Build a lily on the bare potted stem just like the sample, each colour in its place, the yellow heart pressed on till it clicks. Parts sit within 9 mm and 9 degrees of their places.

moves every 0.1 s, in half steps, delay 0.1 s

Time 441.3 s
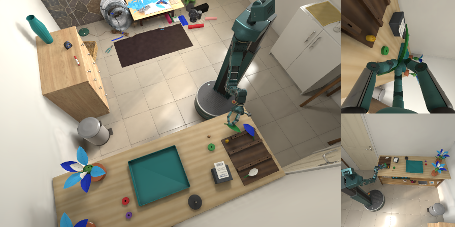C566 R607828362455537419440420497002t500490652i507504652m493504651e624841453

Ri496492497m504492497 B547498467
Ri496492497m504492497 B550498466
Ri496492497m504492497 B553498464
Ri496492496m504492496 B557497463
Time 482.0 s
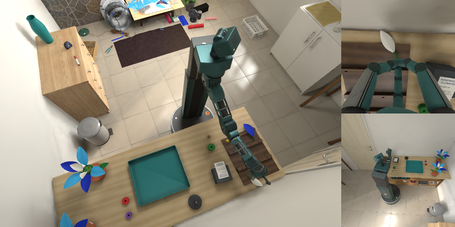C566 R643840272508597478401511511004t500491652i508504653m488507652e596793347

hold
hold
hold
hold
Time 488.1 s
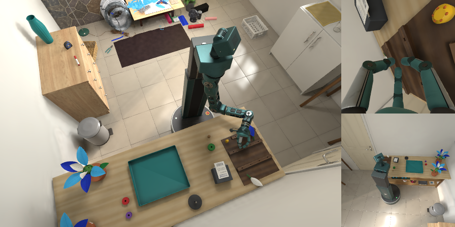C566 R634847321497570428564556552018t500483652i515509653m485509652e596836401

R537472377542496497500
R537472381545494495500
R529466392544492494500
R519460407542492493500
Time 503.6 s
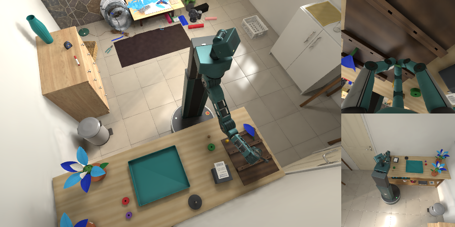C566 R643851312502599516410509458006t500485653i507504653m491505653e597805354

R500524500
R500520500
R500518500
R499514498
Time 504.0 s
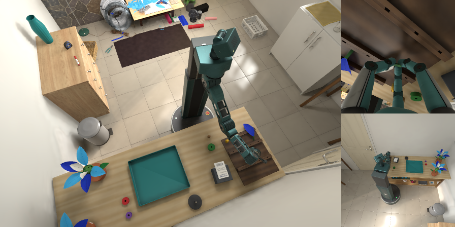C566 R643855312502599516410509458006t500485653i507504653m491505653e597806354

R497512499
R498512501
R501510502
R500506500t500502499i500500499
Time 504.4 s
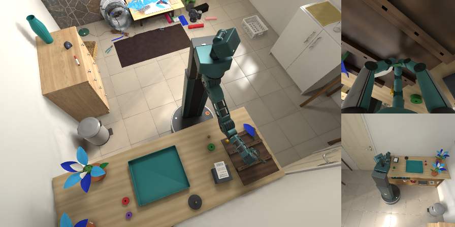C566 R643858312502599516410509458006t500485653i508504653m491505653e597806354

R500502500i501501500
Rt500504498
Rt500505498i500500499
Rt500504498m503499499
Rt500501500i499500500m501499500
Rt500499500i500500501m499500500
Rt500498500i501501500
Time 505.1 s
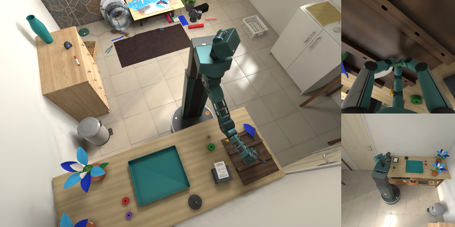C566 R643858312502599516410509458008t500484653i510506654m491505653e597806355

Rt500498500i502501500m498501500
Rt500497500i503502500m498501500
Rt500495500i506504500m494504500
Rt500490499i511506499m489506499
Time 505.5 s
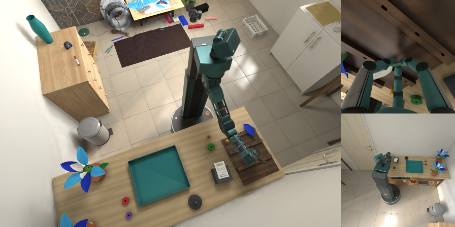C566 R643858312502599516410509458015t500481653i512507654m489507653e597806355

Rt500493499i509505499
Rt500498499
Rt500501500
hold
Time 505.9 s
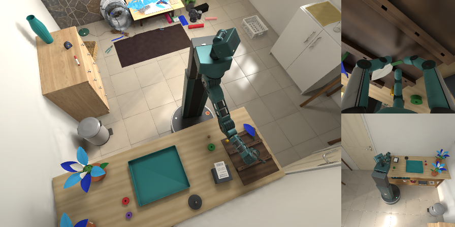C566 R643858312502599516410509458032t500475652i521512653m479512652e597806355

R500498500
R499492498
R501484497
R500470496
R499458494
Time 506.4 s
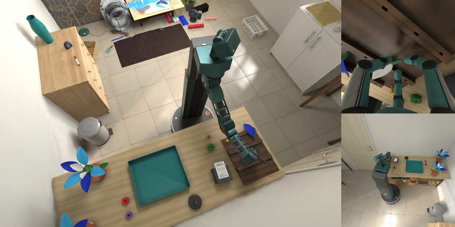C566 R643856311502599516409509458033t500475652i521512653m479512652e597805354

R498452492
R498454492
R499470494
hold
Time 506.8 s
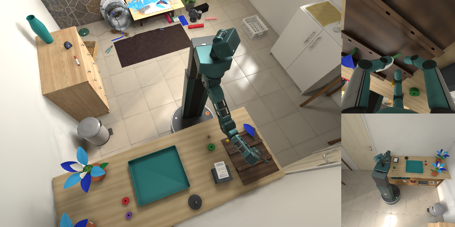C566 R642846310502599516410509458033t500475652i521512653m479512652e598802352

hold
hold
R501500506494496497500t500503500i497498500m502499500
R501502513486492492500t500505500i495497500m504498500
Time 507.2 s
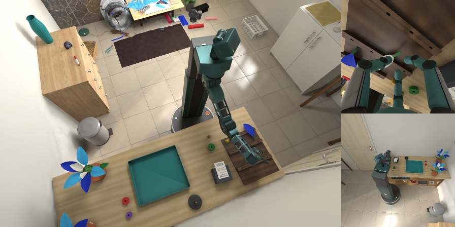C566 R642846310503599514410509457032t500476652i521512653m479512652e597803353

R503502521482486487500
R505498529477484483500t500502499i496498498m503498499
R509496541472482479500t500506498i492495496m507496497
R510494551468480475500t500501500i500500499m501499500
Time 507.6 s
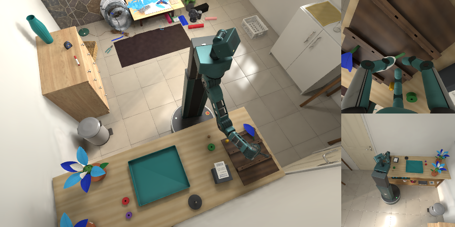C566 R644846316515599498417511446021t500481652i515509651m483510652e594816362

R511490560464478472500i502501501
R510488572464476468500
R510494584463470466500
R507502595464464463500
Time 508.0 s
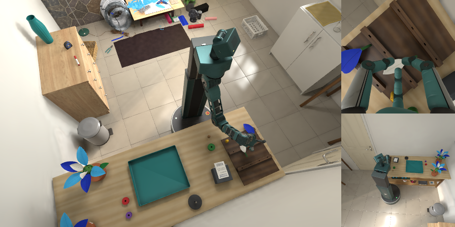C566 R647844330539589477431511428021t500481652i516509652m484509652e587832379

R499512606464462465500
R486522611465464467500
R473528609471468473500
R465530602475472480500
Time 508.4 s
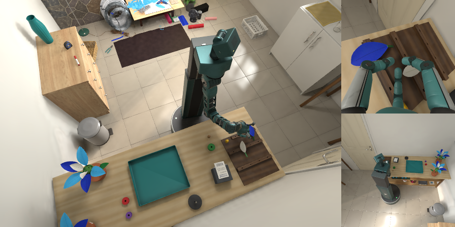C566 R645847353566569470455505411021t500481652i517510652m484509652e574843404

R466528592479476487500
R472526582483480489500
R489526563488484491500
R507526542492488493500
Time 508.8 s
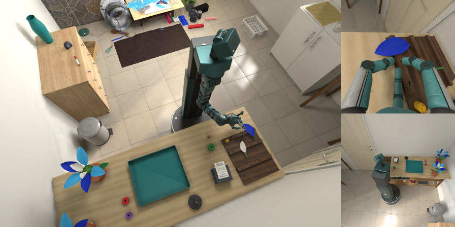C566 R640852371576558472469496405021t500481652i517510652m484509652e564845424

R523528517
R527524499497498499500
R519514494
hold
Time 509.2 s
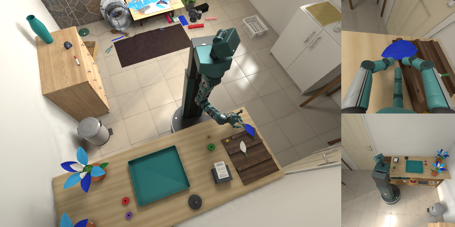C566 R644857373578556473471493404021t500481652i517510652m484509652e563845425

hold
hold
hold
R510508494
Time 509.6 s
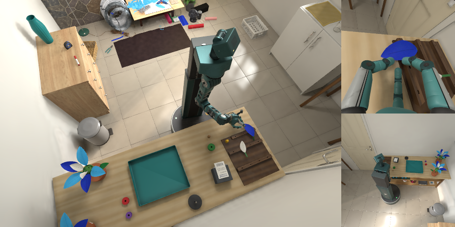C566 R644857373578556473471493404021t500481652i517510652m484509652e563845425

R520516491502500499500
R526520490
R526520490
R526518493
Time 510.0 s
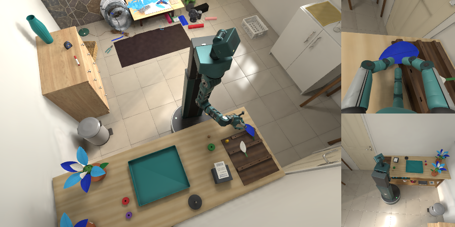C566 R649861371578556473471494404021t500481652i517510652m484509652e564845422

R519514494
R513510495
R507506496
R503502498
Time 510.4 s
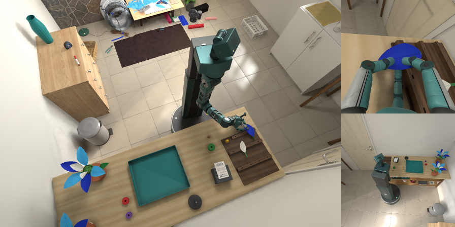C566 R653863369578556473471494404021t500481652i517510652m484509652e565845421

hold
hold
hold
R500502500
R497504499
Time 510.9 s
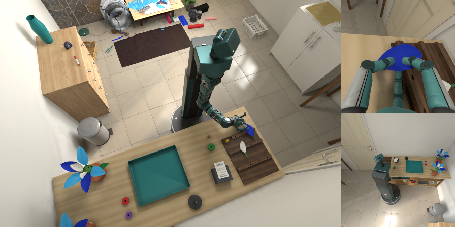C566 R653863369578556473471494404021t500481652i517510652m484509652e565845420

hold
Rt500499501
hold
hold
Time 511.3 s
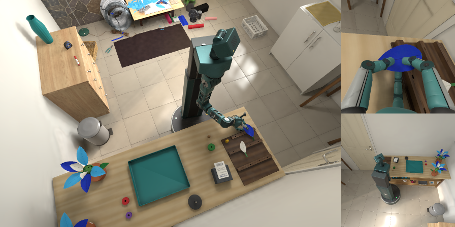C566 R652863369579556473471494404021t500482652i517510652m484509652e565845421

Rt500498501
hold
Rt500504500i497498500m503498500
Rt500505500i496498500m504498500
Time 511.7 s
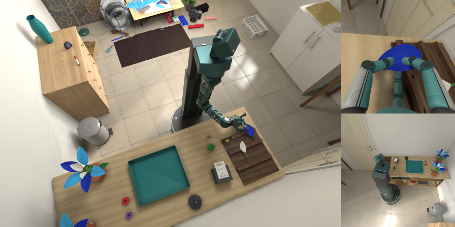C566 R652863369579556473471494404021t500481653i516509652m484509652e565845421

Rt500505500
Rt500506500i496498500m499500500
Rt500506499i496498500
Rt500507499i496498500m499500500
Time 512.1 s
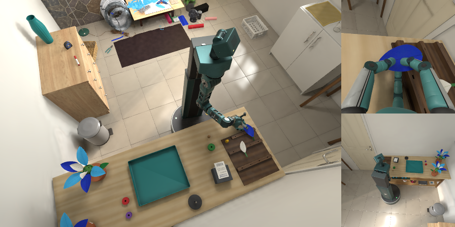C566 R652863370579556473471494404013t500487653i512507652m484509653e565845421

Rt500506499i496498500
Rt500506499i496498500
Rt500507499i496498500
Rt500505499i499500500m502499499
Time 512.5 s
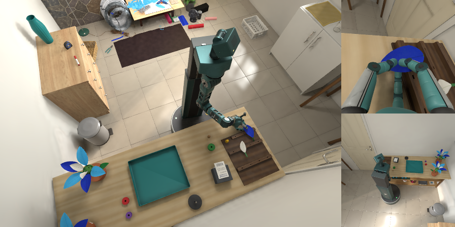C566 R653863370579556473472494404009t500491653i508505653m484509653e565845421

Rt500504497i496497497m506497497
Rt500507495i492495494m510494495
Rt500509495i489494493m512493494
hold
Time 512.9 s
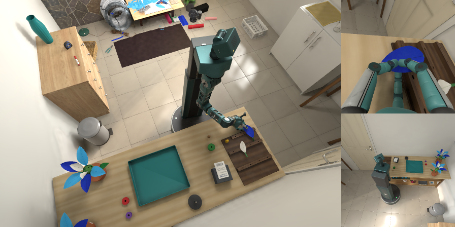C566 R653863370579556473472494404005t500493651i507504651m485508652e565845421

R499502498
R499496498
R501486497
R502474499
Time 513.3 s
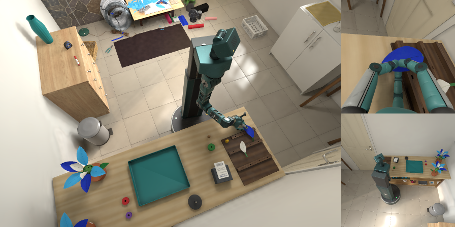C566 R652862369578556473471494404002t500494652i507504651m488507651e566845420

R500466500t500505497i492495496m507496497
R500464500t500504497i493496496m504498498
R500470500
R500484500t500505498i493496496
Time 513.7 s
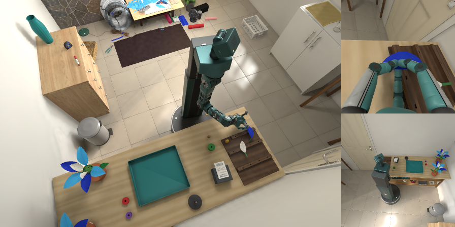C566 R652855369578556473471494404001t500493651i507504652m489506651e567845418

hold
hold
hold
R511486512506494499500
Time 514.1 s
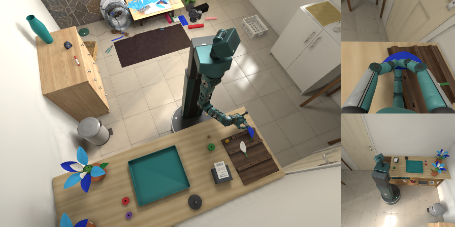C566 R652854369578556473471494404001t500493652i507504652m489506651e567845418

R524470528514488497500
R531456540519482494500
R533448551522476495500
R537438559525472495500
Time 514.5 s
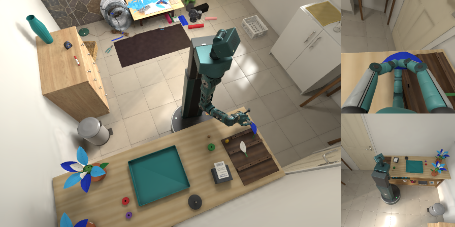C566 R658846378582556490483507402001t500493652i507504652m489506651e572845412

R542434564527472494500t500506497m505497498
R542436564527474494500
R542438559525476495500i491495495m506496497
R538444552523480496500i492496496m505497498
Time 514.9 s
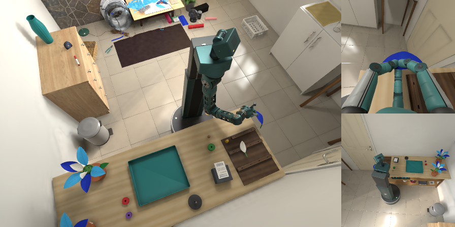C566 R667832392583553517503526404001t500494652i507504652m490506651e581842404

R533450548523484496500
R528458542520486498500t500505497i493496496
R522464536517486497500
R516468530513488499500
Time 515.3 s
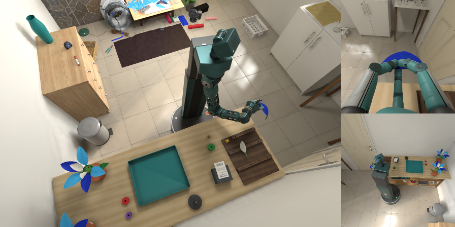C566 R674822402581548534514540409001t500493652i507504652m490506651e588840401

R511474524511492499500t500506497
R506486515506496499500
hold
hold
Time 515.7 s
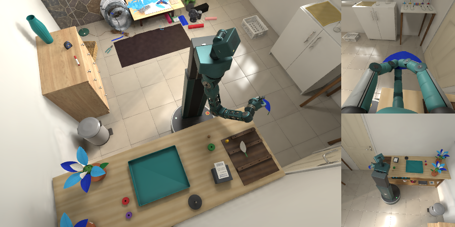C566 R675819406580546539517545412001t500493652i507504652m490506651e591839400

hold
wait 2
B497500494
B490500484
B483500472
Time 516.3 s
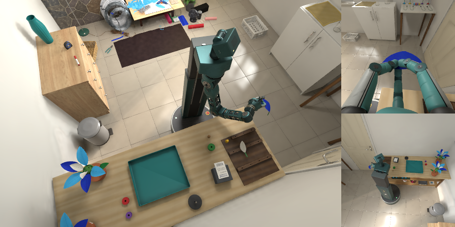C566 R674819404580546538516545412001t500493652i507504652m490506651e590839401

R498498504 B477501461
B471501451
B465502443
R500500500 B461502435
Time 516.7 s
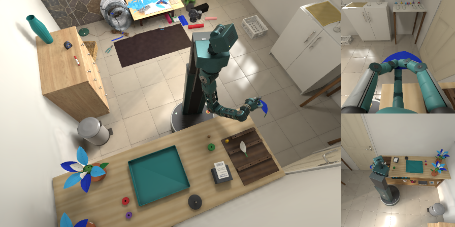C566 R667819402585546526503545411001t500493652i507504652m490506651e583839410

B457503429
B454503425
R500498500 B452503422
B452504421
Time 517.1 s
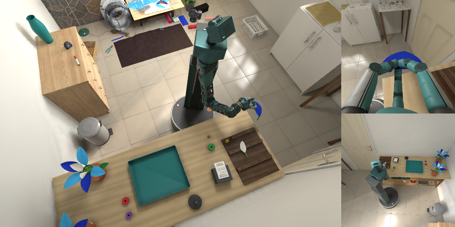C566 R655818399589546507483545412001t500493652i507504652m490506651e575839425

B452504420
B454504424
B456503429
B459503434
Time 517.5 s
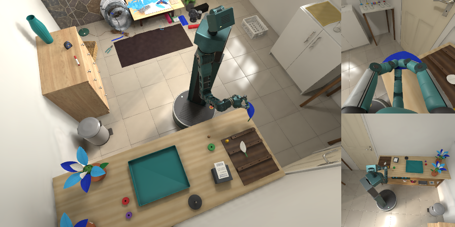C566 R642818399588546486463544418001t500493652i507504652m490506651e571839443

B463503440
B468502448
R501502498 B474502459
R501502498 B480501468
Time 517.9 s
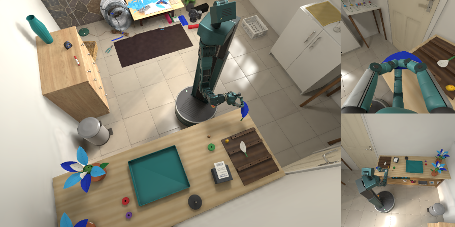C566 R634818401584546472451544425001t500493652i507504652m490506651e570839456

B487501479
R501500498 B494501490
B501501495
B507501493
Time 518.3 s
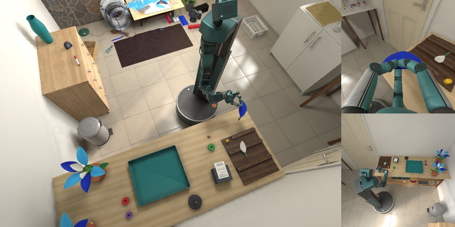C566 R633818401583546469448544427001t500493652i507504652m490506651e570839459

B513501487
R498500500 B520500481
B526500475
B532500470
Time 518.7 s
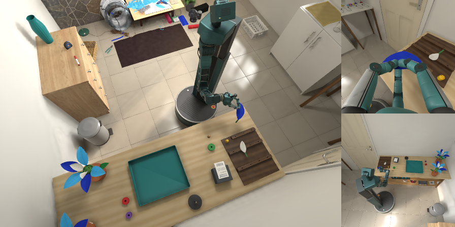C566 R624818393582546465445544429001t500493652i507504652m490506651e564839453

B538499465
B544499460
R496500497 B548498457
B553498454
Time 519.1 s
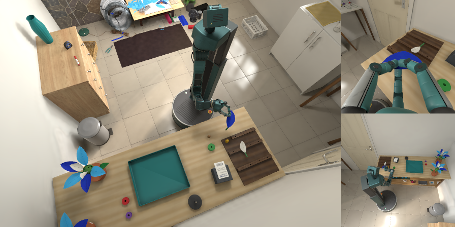C566 R600818376578546457438544435001t500493652i507504652m490506651e547839441

B557497450
B562496448
B565496445
R496500500 B568496446
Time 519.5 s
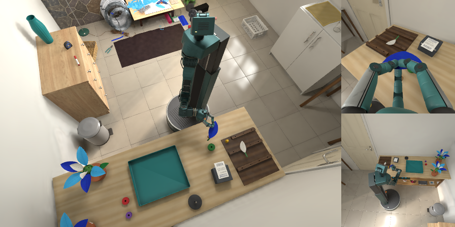C566 R564819354571546446429544445001t500493652i507504652m490506651e521839427

B570495444
B572495442
B573495443
B574495444
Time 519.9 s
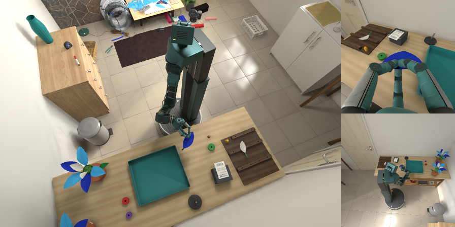C566 R517819336560546435421544458001t500493652i507504652m490506651e487839416

B575495443
B574495444
B573495445
B571495447
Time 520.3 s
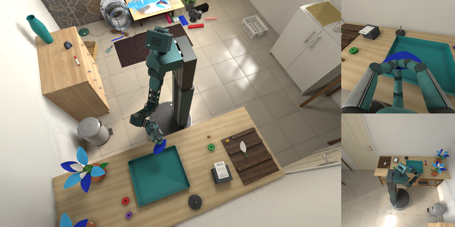C566 R466819327548546425415545473001t500493652i507504652m490506651e451839410

B570496449
B567496451
B564496452
B560496454
